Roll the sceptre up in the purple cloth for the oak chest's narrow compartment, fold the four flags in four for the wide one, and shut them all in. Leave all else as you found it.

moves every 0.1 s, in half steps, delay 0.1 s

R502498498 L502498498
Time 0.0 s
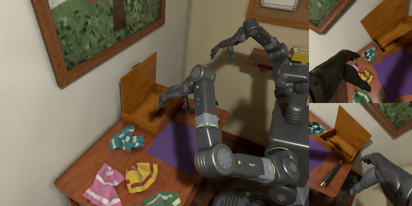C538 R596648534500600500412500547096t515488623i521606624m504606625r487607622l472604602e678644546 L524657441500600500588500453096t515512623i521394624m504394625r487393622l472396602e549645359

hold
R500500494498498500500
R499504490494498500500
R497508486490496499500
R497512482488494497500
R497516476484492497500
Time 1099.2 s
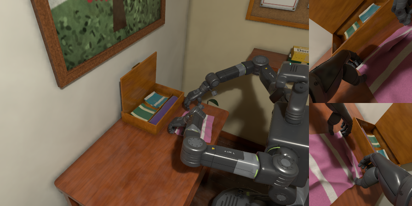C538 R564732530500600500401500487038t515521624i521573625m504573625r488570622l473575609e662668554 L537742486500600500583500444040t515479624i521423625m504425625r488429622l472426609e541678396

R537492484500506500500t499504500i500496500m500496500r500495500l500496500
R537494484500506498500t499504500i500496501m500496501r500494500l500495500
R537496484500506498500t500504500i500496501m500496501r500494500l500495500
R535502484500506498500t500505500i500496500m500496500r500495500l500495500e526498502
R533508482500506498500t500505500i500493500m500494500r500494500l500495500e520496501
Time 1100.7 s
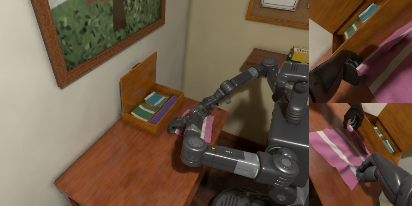C538 R585738521503600500400503500000t515539625i521550626m504551626r487551622l472554609e677671555 L537742486500600500583500444040t515479624i521423625m504425625r488429622l472426609e541678396

Rt500504498i499499499m500499499
hold
Rt501506498i500499499
hold
R500502498t501506499i501500500
R500506498
R502510498t501505498
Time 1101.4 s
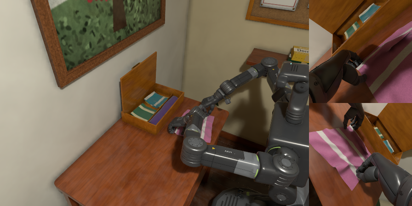C538 R585739521503600500400503500000t514539625i521548625m504550625r487551622l472553609e677671555 L537742486500600500583500444040t515479624i521423625m504425625r488429622l472426609e541678396

R502512498t501503499i500501500
R502512498i500501500
R500508498t501505499
Rt501505498
Rt501510497i499494498m500498500r500496500l500495500
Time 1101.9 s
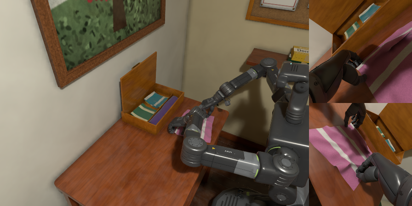C538 R585742521503600500400503500000t514539625i521549625m504550625r487551622l472553609e676672555 L537742486500600500583500444040t515479624i521423625m504425625r488429622l472426609e541678396

Rt502517493i499490496m500496498
Rt503521492i499488495m500495498
Rt504521492i498488495
R504498494
R510498493500504500500t503516493i495493497
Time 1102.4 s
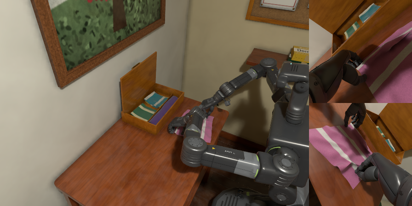C538 R585742521503600500400503500000t513545623i523545624m504549625r487547622l472548609e676673555 L537742486500600500583500444040t515479624i521423625m504425625r488429622l472426609e541678396

R517498489500506498500t504516493i497491496
R523500485500506498500
R525500484500508500500m501494497
R527500484500508498500
R527500484500508498500
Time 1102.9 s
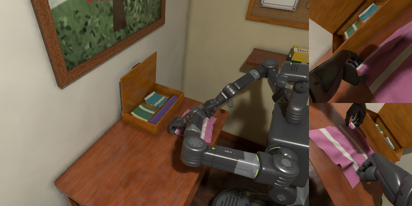C538 R590742518504600500400504506000t510545623i519546624m504551626r487547622l472548609e679673555 L537742486500600500583500444040t515479624i521423625m504425625r488429622l472426609e541678396

R527500486500508498500
R527500484500508498500
R527500484500508498500
R523500487e510498499
R517500489500504500500
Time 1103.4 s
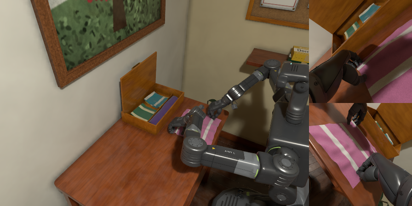C538 R596742515505600500401505512000t510545623i519545624m504551626r487547622l472548609e682675555 L537742486500600500583500444040t515479624i521423625m504425625r488429622l472426609e541678396

R510500493
hold
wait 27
L500500500t500503500i500498500m500498500r500497500l500497500
L498500500t500508501i500495500m500494500r500491500l500492500
L496500500t500511500i500493500m500491500r500488500l501490500
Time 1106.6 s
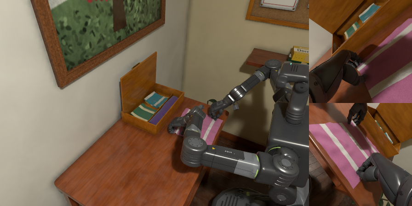C538 R598742514505600500401505514000t510545623i519545624m504552626r487547622l472548609e684674555 L537742487500600500583500444041t515479624i521423625m504425625r488428622l472426609e541678396

L496500500t500509500i500494500r500489500
L496500500t500507500i500495500m500494500l501496500
L498500500l500496500
L498500500i500497500l499497500
Lm500497501
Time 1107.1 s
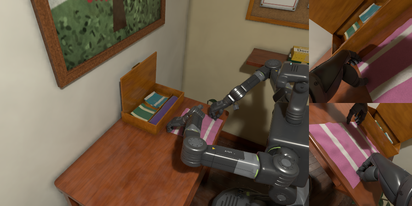C538 R598742514505600500401505514000t510545623i519545624m504552626r487547622l472548609e684674555 L536742487500600500583500444060t515491624i521416625m504416625r488415622l473415609e541678396

Lm500498501
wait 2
Li500501500
hold
R502496498 L502496498
R502490498 L502490498e502488504
R500480498 L500478498t500499500
R500470496500500502500 L500468498t500499500m500501500
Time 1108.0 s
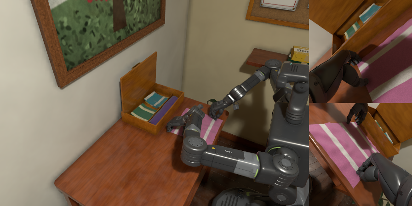C538 R598741514505600500401505514000t510545623i519545624m504552626r487547622l472548609e684674555 L536741487500600500583500444062t515492624i521415625m504414626r488415622l472413609e541677396

R500470496 L500468496
R500476498500500502500 L500476498
R500486500t506509497i501498499m501495498r500504500l500504500 L500486498
Rt504501500i503502501m500498499 L500492498
R500496498t504498500i503504501m500499499
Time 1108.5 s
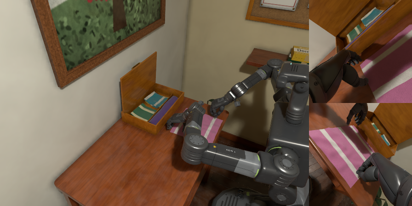C538 R598736514504600499401504514000t510545623i519546624m504552626r487548622l472549609e686673554 L536735487500600500583500444061t515491624i521415625m504415626r488415622l472413609e541674396

Rt503498500i502504501
Rt502498500i501503501m500499500
R498498498i502505502m499500500l500501500 L504498496t500496500i500504500m500504499r500503500l500504500
R492496502500502500500t501493501i502512503m499506501r500506500l499507500 L510498493t500490500i500510500m500510499r500509500l500509500
R483496509500506502500t501483501i502518502m499515500r500514500l499512500 L519496489502500500500t500488500i500512500m500512500r500512500l500511500
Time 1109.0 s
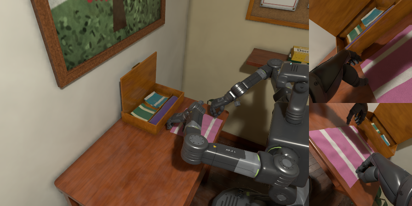C538 R598735514504600500401504514000t512543623i522548625m503552626r487551622l472552609e686673554 L536735487500600500583500444060t515491624i521416625m504416626r488415622l472414609e541674396

R475494514500508502500t500480501i501519501m500518501r500517500l500514500 L529494486502502498500t500493500i500507500m500508500r500508500l500505500
R469492518500510504500t501485500i500514499m501514499r500511499l501514500 L537494482502504498500t500495499m500501500r500505499l500504500
R467492518500510504500i499508499r500508500 L539492482502504498500t499500500i500502500m500502500r500503499
R467494520500510504500t501498500i498503499l501506500 L539494480502502498500t500497500i500504500m500503500r500503500l500504500e498492492
R467496520500510502500e474488500 L539496480504502498500t500499500i500502500m500501500r500502500e499492490
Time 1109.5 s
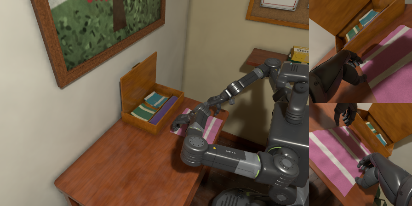C538 R591734519501600499402502521032t513523624i524570626m503570625r487568621l472571609e681672555 L544734484501600501581500442038t515479624i521426625m504426625r488427621l472425609e541674393

R467502520500510502500e476488503 L539504480t501489498i500505499m500503499
R469508516500510502500t501501500i499500499 L537512482502502498500t500498500i500501500m500501500
R473516516498508502500m500499500 L533518484t500495500i500503500m500502500
R479514513498506502500 L525514487502500498500t499504501i500498501m500500501l500499500
R488510507 L519510491i500499500l501500500
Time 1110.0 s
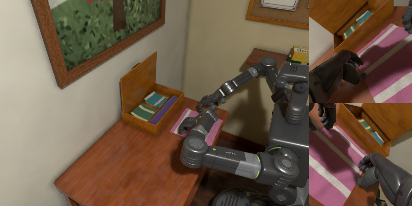C538 R582736524500600497404500529033t514523624i522571625m504571625r487571622l473573609e674671555 L553736480502600504581501441029t515474624i521431625m504429625r488429621l472427609e540674391

R494502500500502502500
L502500496
R500498498
Ll499500500
L500500498
R502502498 L502502498
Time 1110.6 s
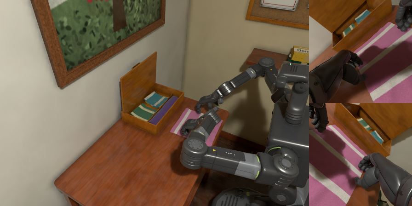C538 R580738525499600497405500531032t515523624i521571625m504570625r487571622l473573609e673671555 L555738479502600505581501441032t515477624i521430625m504429626r488429621l473427609e540676391

R502504498 L502506498
R500508498 L502508496
R500510498 L502512496
R500512498 L502512496
R502512498 L502512498
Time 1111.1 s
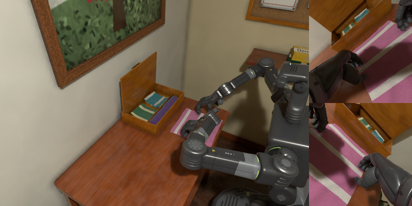C538 R580740525499600497405500531032t515523624i521571625m504570625r487571622l473573609e672672555 L556740479503600504581501441032t515477624i521430625m504429626r488429621l472427609e540677391

R502510496 L500508498
R500506498t500499500i500501500 L500506496
Rt501504500i500499500m500499500r500495500l500495500
Rt501510499i499496500m500498500
Rt502516497i499492499m500496499
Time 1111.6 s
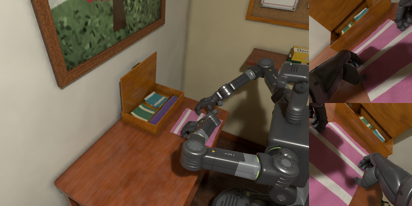C538 R580742525498600497405499531033t515523624i521571625m504569625r487570622l473572609e672673555 L556742479502600505581501441032t515477624i521430625m504429625r488429621l472427609e540678391

Rr500498500l500497500
Ri500495499m500496500r500497500l500497500 Lt500499500i500501500m500501500r500501500l500502500
Rt500508498i500494499m500495500r500497500l500496500 Lt500496500i500504500m500505500r500505500l500505500
Rt500508498i500494499r500497500
Rt500507498i500495499m500496500r500497500l500497500 Lt500496500i500504500r500505500l501506500
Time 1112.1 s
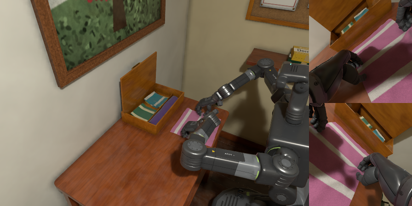C538 R580742525498600497405499531009t517539621i521562624m504564624r487564622l472566610e672673555 L556742479502600505581501441031t515477624i521431625m504431625r488430621l472429609e540678391

Rt500506498i500495499m500496500r500496500l500497500 Lt500496500i500504500m500504500r500505500l501506500
R502500496l500497500 Lt500496500i500504500m500504500r500505500l500506500
Rt500505499i500495499m500497500r500497500l500497500 Lt500496500i500504500m500504500r500505500l500506500
Ri500495499r500497500l500497500 Lt500495500i500504500m500504500r500505500l500506500
Rt501506498m501497500 Lt500495500i500504500m500504500r500505500l500506500
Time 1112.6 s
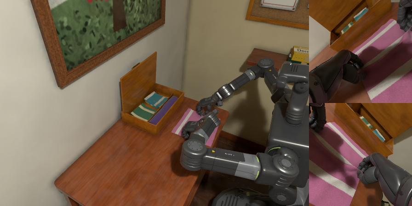C538 R580742525498600497405499531000t516544620i521558624m504558623r487559622l472561609e672673555 L556742479503600505581501441020t515473624i521437625m504437625r488439621l472438610e540678391

Rt501507498i500494499r500498500l500498500 Lt500495500i500504500m500504500r500505500l500506500
Ri500493498m500496499r500498500l500498500 Lt500495500i500505500m500504500r500505500l500506500
Rt500508497 Lt501494500i500505500m500504500r500505500l500506500
Ri500492498r500498500l500498500 Lt501494500i500505500m500504500r500505500l500506500
Rt500509497 Lt501494500i500505500m500504500r500505500
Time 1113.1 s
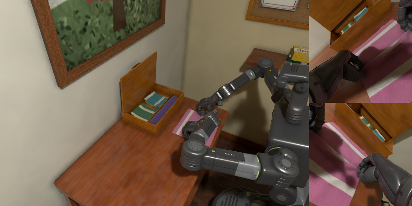C538 R580742525498600497405499531000t517544621i521558624m504557624r487556622l472558610e672673555 L556742479503600505581501441009t514467625i521444625m504443625r488446622l472447610e540678391

Rm501496500 L500506498t500494500i500505500m500504501r500505500
Ri499492497m501496499l500499500 Lt500494499i500505499m500504500r500504500
Rt500510496m501495499r500499500l500499500 Lt500493499i500506498m500505500
Rt500511496i499491497r500498500l500498500 Lt501497499m500505500
Lt501495499i500502500m500501500
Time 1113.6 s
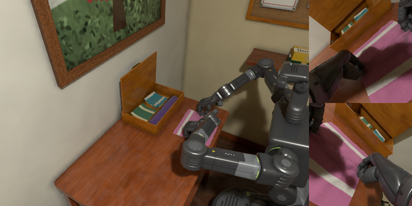C538 R580742525498600497405499531000t517544622i521557625m504556624r487554622l472555610e672673555 L556742479502600505581501441000t515463625i521449626m504450626r488453622l472451610e540678392

Lt501486496i499507498m500502499
Rm500495499 Lt502478492i499510496m500503497
Lt503475490i499513495m500505497
Ri500490496
Rt501512495m500495498r500499500 Li498513495
Rl500499500 L500506496
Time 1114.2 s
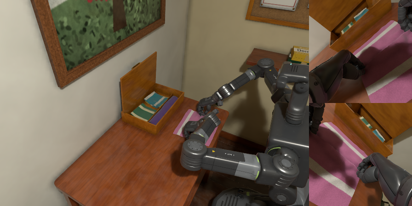C538 R580742525498600497405499531000t517543622i521557625m504555625r487552622l472554610e672673555 L556742479502600505581501441000t515462625i523449626m503449625r488453622l472451610e540678392

hold
Rt500512495 Lm501506497
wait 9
R502496498 L500498496
R502486498 L500490496e500486498
R500472498 L500476498
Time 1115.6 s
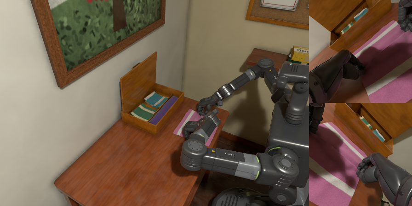C538 R580742525499600497405500531000t517544622i522557625m504555625r487551622l472553609e672673555 L556742479503600505581501441000t515461625i522450626m503449625r488453622l472451610e540678391

R500460496 L500462498502502500500
R502458496 L500458496
R500460498 L500458496
R498460498e500478498 L498460498500502498500
R498460500 L498460500
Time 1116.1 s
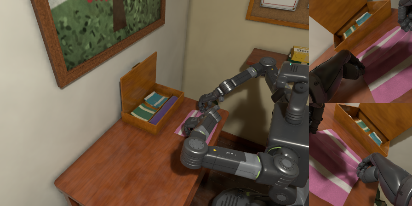C538 R580733525499600497405500531000t517544622i522557625m504554624r487551622l472553609e674670555 L556733479503600505580501440000t515461625i522450626m504450625r488453622l472451610e540673390

R496458500 L496460500502500498500
R496460500 L494460502504500500500
R494460500502500502500 L492462502
R494462502 L492462502502502500500e502478494
R492462502 L492460502504502500500
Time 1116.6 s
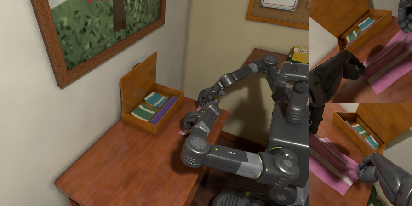C538 R579723526498600497405499531000t517544622i522557625m504553624r487551622l472553609e674666554 L554723479504600507580501440000t515461625i522450626m504450625r488453622l472451610e540668388

R492462502500500502500 L490462501
R492460504 L490462503504502500500
R490462505502500502500 L488464505
R484468507502500502500 L482468507504500502500
R475474509502500502500e484484497 L475474509504500502500
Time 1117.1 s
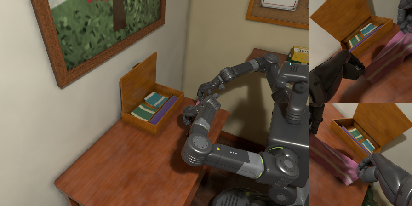C538 R577714527496600497405497531000t517544622i522557625m504553624r487551622l472553609e674664554 L551714481504599509579503438000t515461625i522450626m504450625r488453622l472451610e541664386

R471484510e478486497 L471484510
R469492512502502502500e474490496 L467492512502500500500
R467498514e476496499 L467498514502500500500
R465496514500502504500e474494496 L467496514504500502500
R467496514e472496496 L467496514
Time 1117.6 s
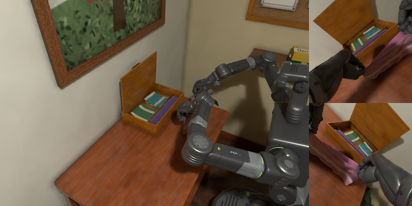C538 R569710531495600499405496531000t517544622i522557625m504553624r487551622l472553609e668661553 L543710485503599511579505438000t515461625i522450626m504450625r488453622l472451610e541664386

R467494514502500502500 L467494514
R467496512502500502500 L467496512502500500500
R469498512502502502500 L467498512t503477491
R473496508 L471498510502500502500
R482496507 L482496507502500502500
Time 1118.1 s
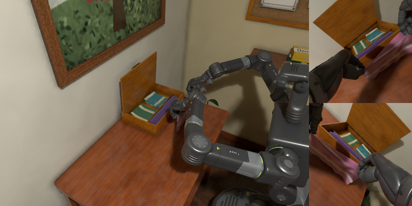C538 R560710535493600499406494532000t517544622i522557625m504553624r487551622l472553609e662660552 L534710489502599513579506438000t515461625i522450626m504450625r488453622l472451610e541665388

R492496502500500502500 L492496502
hold
hold
hold
hold
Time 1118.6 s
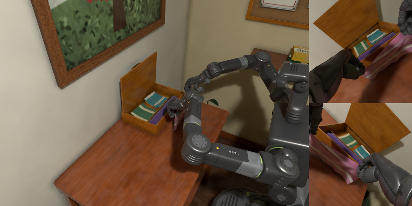C538 R557710536492600499406493532000t517544622i522557625m504553624r487551622l472553609e660660552 L532710490502599514578507438000t515461625i522450626m504450625r488453622l472451610e541666389

hold
hold
hold
hold
hold
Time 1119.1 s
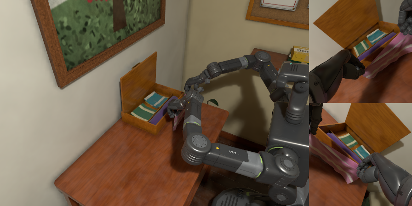C538 R557710536493600499406493533000t517544622i522557625m504553624r487551622l472553609e660660552 L532710490502599514578507438000t515461625i522450626m504450625r488453622l472451610e541666389

hold
hold
hold
hold
hold
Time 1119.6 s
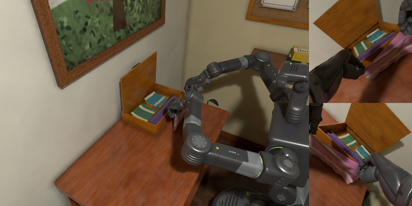C538 R557710536493600499406493533000t517544622i522557625m504553624r487551622l472553609e660660552 L532710490502599514578507438000t515461625i522450626m504450625r488453622l472451610e541666389

hold
hold
hold
hold
hold
hold
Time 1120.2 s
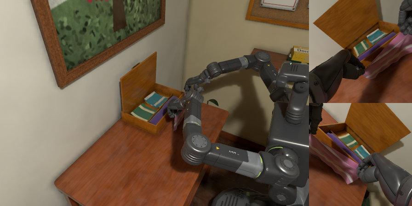C538 R557710536493600499406493533000t517544622i522557625m504553624r487551622l472553609e660660552 L532710490502599514578507438000t515461625i522450626m504450625r488453622l472451610e541666389

R500504498 L500504498502500500500
R500510498502500502500 L502512498502500502500
R504520496502500504500 L504522496502500502500e498506498
R506524494502500504500 L506524494504500502500
R513526491502500504500 L511524491504500504500
R517520489502500506500 L517522487504500504500
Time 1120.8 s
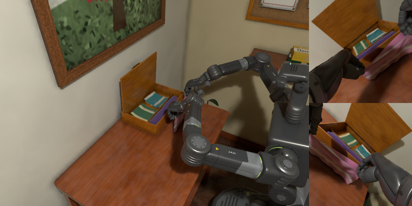C538 R558714536491600500406491532000t517544622i522557625m504553624r487551622l472553609e661662553 L532714490500599515578509438000t515461625i522450626m504450625r488453622l472451610e541667388

R523518487502500506500e522510505 L521518485504500506500
R525516484504500508500e522510505 L525514484506500506500
R525514484504500508500e526510506 L525514484506500506500
R525516484504500508500 L525518484506500506500m501506498
R525516486504500508500 L523518485506500506500
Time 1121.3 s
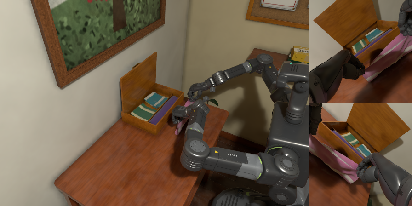C538 R563719533484599502407484532000t517544622i522557625m504553624r487551622l472553609e667665554 L537719487495598519578516439000t515461625i522450626m504450625r488453622l472451610e540670385

R525516486504500508500 L523516485505500508500
R523516487504500508500 L525516486505500508500t503477491
R523518485503500510500 L525518486506500506500i498513495
R525518486501500510500 L523518485508500506500
R525516486502500508500 L523516485507500508500
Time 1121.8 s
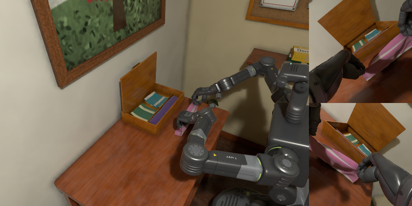C538 R569724530476597505408476531000t517544622i522557625m504553624r487551622l472553609e673671555 L543724484488596524576524440000t515461625i522450626m504450626r488453622l472451610e539675383

R523516485504500508500 L523518485505500508500e500514502
R523518485503500510500 L523520485505500508500e500512502
R523520487503500510500 L523520485507500508500
R523518485503500510500 L523520485506500506500
R519514489504500506500 L517514487506500506500
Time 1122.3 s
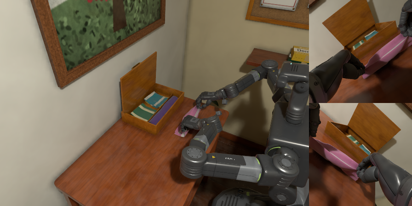C538 R575729527467594507411467531000t517544622i522557625m504553624r487551622l472553609e679676555 L549729481481593530574534442000t515461625i522450626m504450626r488453622l472451610e539679383

R513510491502500504500 L513510491
L508504495502500502500
R502500496502500502500 Lt503476491
hold
hold
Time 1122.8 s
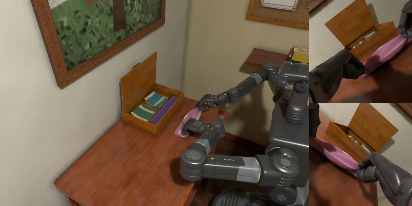C538 R577732525464593509412463530000t517544622i522557625m504553624r487551622l472553609e682679555 L552732479478592533573538443000t515461625i522450626m504450626r488453622l472451610e539682383

hold
Lm501507497
hold
R504498496 L504500494
R510500495500500498500 L508500493
R517502491498500496500 L515502489498498498500
R519502487498500496500 L519502489496498496500
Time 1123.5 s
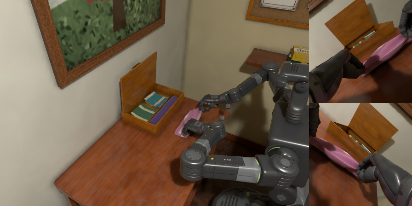C538 R579732525464593509412463530000t517544622i522557625m504553624r487551622l472553609e682679555 L553732479478592532573538443000t515460625i522449626m505450626r488453622l472451610e539683383

R519504487498500496500 L521506487m500507496
R519508487 L519508487498500498500e500500504
R519510487500500498500 L519510487
R519510489500500498500 L519510491498500498500
R517510489 L519514489
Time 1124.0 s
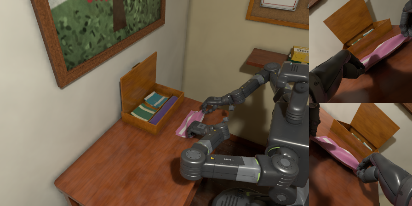C538 R583735522467594508411466531000t517544622i522557625m504553624r487551622l472553609e685680555 L558735476480593530574534442000t515460625i522449626m504450626r488453622l472451610e539683384

R517512489500500498500 L517512489
R513510491 L513510491
R508506493500500498500 L508508493
R506502496
hold
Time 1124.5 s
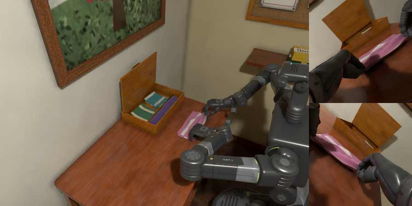C538 R587738520468595508411467531000t517544622i522557625m504553624r487551622l472553609e686681555 L561738474481594530574533442000t515460625i522449626m504450626r488453622l472451610e539686385

L502498498
hold
R500498498
hold
Rt500509496i499492497m500498499r500501500l500501500 L500498498500500498500t502480492i498511495m500505497r500498500l500498500
R500498496t499499499i499499499m500504500r500507500l500506500 Lt501492496i499499500m500496499r499492501l499492500
R500498496498500498500t499488502i499506500m500510501r500511500l500511500 L500498498498500498500t501507499i499490500m500488500r500485500l499481501
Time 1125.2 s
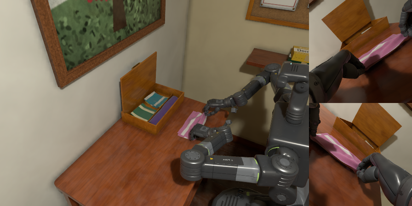C538 R587738520468595508411468531000t517544622i522557625m504553624r487552622l472553609e687681555 L561738474482594530575533442000t515460625i522449626m504450626r488453622l472451610e539686385

Rt499484503i500509501m500512502r501508499l500512500 Lt501513500i499489499m501488500r500481501l500483500
R502498498500500498500t499485503i500509501m500510501r500509500 L502498496498500498500t501516500i500484499m501487500r501488500
R502500498500500498500t499492501m500504500l501505500 L502500496t500509501i500492500m500493500l501496499
Ri500501500 L502500496498500498500i500497500m500497500r500499499
R502498496500500498500
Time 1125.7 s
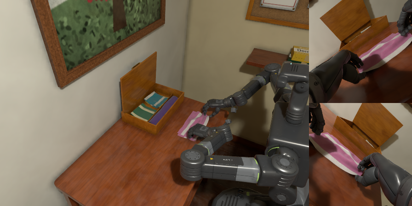C538 R587738520470595507410469531023t515528624i521566625m504566625r488565622l472567610e686681555 L562738474483594528575531441024t515473624i521433625m504434625r488434622l472433610e539686385

Lt500499500
hold
R500498498
Re496494500
hold
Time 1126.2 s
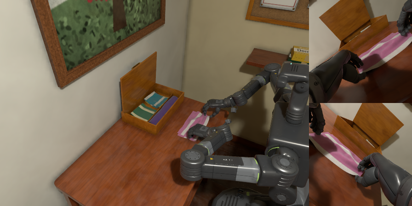C538 R587738520471595507410470531023t515528624i521566625m504566625r487566622l473568610e686681555 L562738474484595527575530441023t515472625i521434625m504434625r488434621l472432609e539686385

hold
hold
R502496496498500496500 L502496498498500496500
R506496494497500490500 L506496496495500492500
R508494495495500486500 L508494495491500487500e500482502
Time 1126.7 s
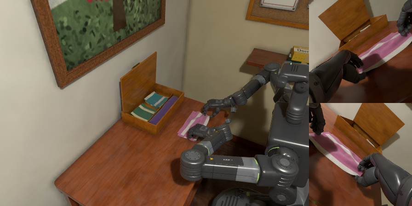C538 R588738520473596506409472531023t515528624i521566625m504566625r487566622l473568610e686680555 L562738474486595526576528441023t515472625i521434625m504434625r488434621l472432609e539686385

R508490493493500482500 L510492493489502485500e500476500
R508482495493496480500 L509482489487502487500
R508474495495494482500 L503474486487502489500
R506470496497492486500 L497470484486500493500
R506470498497490488500 L491468481490500495500
